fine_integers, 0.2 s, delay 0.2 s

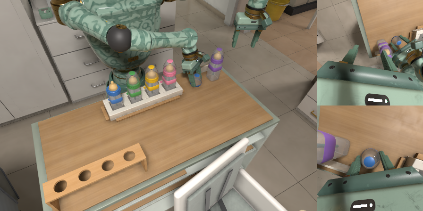R 458 197 31, 30 17 -94, 50 -87 0, 54. L 529 348 225, 1 -1 -100, -46 -89 0, 66. Base. Camera 1050 -308 725, -58 30 -76, 46 89 0
45760,19686,3096,-29104,-7732,-5109,5352,52863,34814,22481,30449,-7509,232,6639,0,0,0

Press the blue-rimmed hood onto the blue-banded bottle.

45755,19755,8462,-29100,-7729,-5114,4740,52849,34835,22463,30451,-7509,233,6638,4,7,0
